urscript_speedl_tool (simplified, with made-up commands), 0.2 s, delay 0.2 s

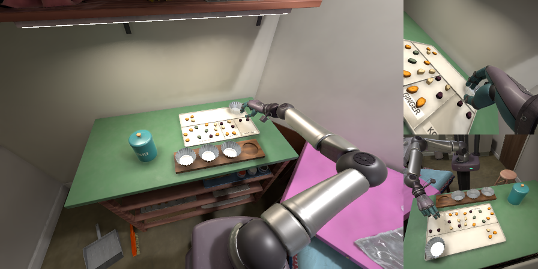R 256 581 694, -29 89 36, -55 -46 70, 20, tips 15 29 124, 24 64 126, 6 64 125, -10 40 66, -21 39 60. Base. Camera 691, 0 74 67, 100 0 0

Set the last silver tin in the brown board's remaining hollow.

speedl(in_tool([-0.039, 0.041, 0.102, -0.03, -0.12, 0.18]), a=5)
rq_move(201)
set_thumb([0.000, 0.000, 0.000])
set_index([0.000, 0.000, 0.000])
set_middle([0.000, 0.000, 0.000])
set_ring([0.000, 0.000, 0.000])
set_little([0.000, 0.000, 0.000])
set_base([0.000, 0.000, 0.00])
